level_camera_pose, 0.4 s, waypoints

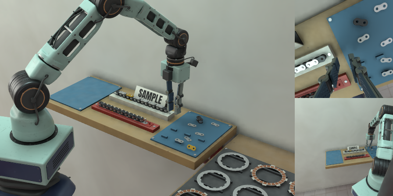R 98 894 1626, 0 100 -1, 69 0 -72, 26. Base. Camera 1846, 0 47 89, 100 0 0
R525723656500600499569500428026 B500500500

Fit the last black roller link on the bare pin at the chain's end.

R542724657500600499599500485026
